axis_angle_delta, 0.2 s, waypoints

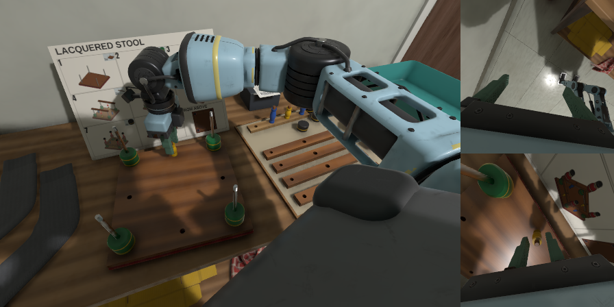R 610 -182 62, 1 1 -100, 72 -70 0, 34. L 303 547 156, 0 0 -100, 0 -100 0, 110. Base. Head -39 47. Camera 192 -50 461, 53 -43 -73, -63 -78 0

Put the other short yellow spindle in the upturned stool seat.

right position: -0.1 -0.3 4.7; rotation: 0.13 0.99 0.00 0.1
left position: 0.0 0.0 0.0
base: 0.0 0.0 0.0
head: 0.1 0.0
